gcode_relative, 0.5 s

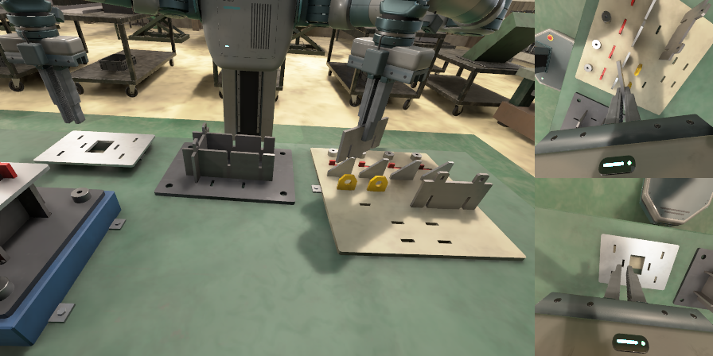R 508 -380 93, 0 0 -100, 1 100 0, 13. L 594 268 131, 0 1 -100, 82 57 0, 6. Camera 1072 50 358, -80 4 -60, 1 100 6

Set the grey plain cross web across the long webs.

T1 G91 G1 X0.0 Y-0.4 Z-0.2
T2 G91 G1 X-15.7 Y-109.5 Z9.6 A0.1 B-0.2 C20.5 S0.0
